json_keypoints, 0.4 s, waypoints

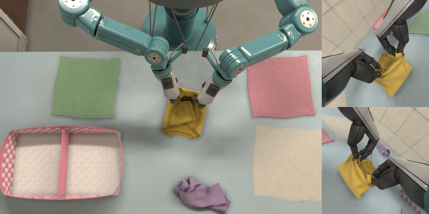R 550 -48 909, -14 13 -98, 97 21 -11, 0, tips 13 44 123, 21 54 125, 4 53 125. L 568 45 914, -16 -10 -98, -90 42 11, 0, tips 17 -43 123, 27 -53 125, 4 -51 123. Base. Camera 881 -91 2042, -23 -1 -97, -1 100 0
{"right": {"points": [567.2, -64.2, 1026.6, 540.7, -50.5, 909.9, 560.1, -46.3, 907.7], "thumb": [13.4, 44.4, 122.6], "index": [21.4, 53.6, 125.0], "middle": [4.2, 53.2, 124.5]}, "left": {"points": [588.0, 57.0, 1032.1, 559.2, 49.1, 915.4, 577.2, 40.7, 913.3], "thumb": [16.6, -42.8, 122.6], "index": [26.6, -53.4, 124.7], "middle": [4.4, -51.1, 123.0]}, "base": [0.0, 0.0, 0.000]}

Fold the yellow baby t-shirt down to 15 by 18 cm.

{"right": {"points": [617.1, -69.2, 1006.2, 591.0, -55.2, 889.4, 610.5, -51.2, 887.3], "thumb": [18.7, 68.6, 109.6], "index": [19.5, 34.7, 115.8], "middle": [5.1, 44.8, 119.8]}, "left": {"points": [641.5, 51.4, 1010.8, 613.4, 44.5, 893.9, 631.1, 35.5, 891.9], "thumb": [18.4, -67.8, 109.6], "index": [19.9, -37.2, 116.5], "middle": [4.9, -44.9, 119.9]}, "base": [0.0, 0.1, 0.000]}
